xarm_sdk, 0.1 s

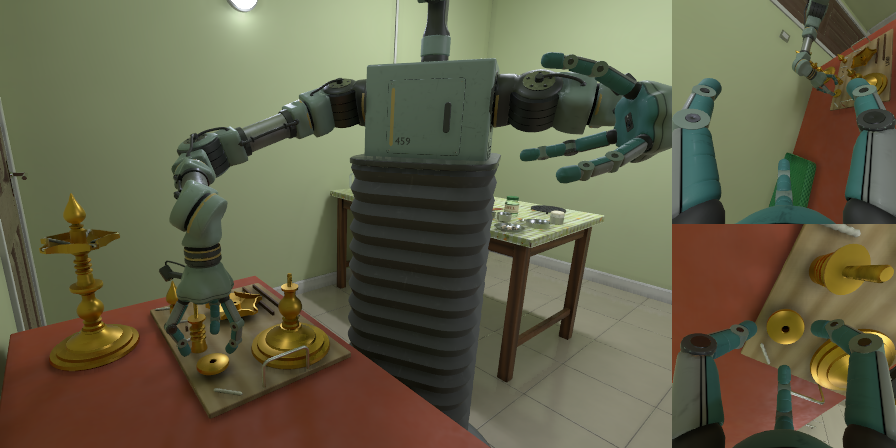R 505 -272 79, 0 0 -100, -88 48 0, 70, tips 0 -43 147, 37 21 146, -37 22 147. L 410 225 453, 25 -96 -10, -88 -18 -43, 142, tips 0 82 147, 71 -41 147, -71 -41 147. Base. Camera 974 185 459, -88 -40 -25, -41 91 1
right.set_servo_cartesian([504.7, -272.3, 78.6, -180.0, 0.2, -118.8])
right.set_gripper_position(417)
right.move_thumb(0.0, -42.8, 146.7)
right.move_index(37.4, 21.0, 146.3)
right.move_middle(-36.9, 21.7, 146.5)
left.set_servo_cartesian([410.5, 224.8, 452.5, -103.6, -63.6, -153.3])
left.set_gripper_position(850)
left.move_thumb(0.0, 82.0, 146.6)
left.move_index(71.1, -41.0, 146.5)
left.move_middle(-71.1, -41.0, 146.5)
base.move(0.0, 0.0, 0.0)

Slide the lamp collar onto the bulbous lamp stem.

right.set_servo_cartesian([504.2, -272.1, 73.9, -180.0, 0.2, -118.9])
right.move_thumb(0.0, -43.0, 146.8)
right.move_index(37.3, 21.0, 146.4)
right.move_middle(-36.6, 21.7, 146.3)
left.set_servo_cartesian([410.9, 224.6, 452.4, -103.6, -63.5, -153.3])
base.move(0.1, 0.1, 0.0)
